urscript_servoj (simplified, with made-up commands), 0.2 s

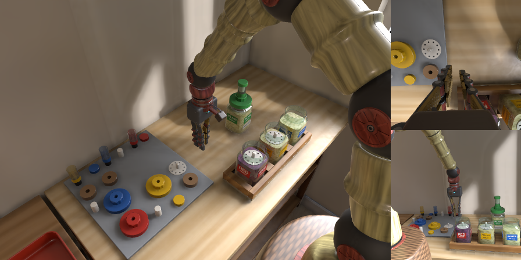R joints 17 19 36 88 -1 37 -17, 569 -165 134, -1 -1 -100, 1 -100 1, 17. Torso joints 338. Base. Camera 101 336 854, 51 -51 -70, -71 -70 -1
servoj([0.2947, 0.3380, 0.6302, 1.5388, -0.0128, 0.6401, -0.2901])
rq_move(222)
set_torso([0.338])
set_base([0.000, 0.000, 0.0000])

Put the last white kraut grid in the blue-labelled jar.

servoj([0.2065, 0.4114, 0.6347, 1.4826, 0.0039, 0.6094, -0.2158])
set_base([0.000, 0.000, 0.0001])
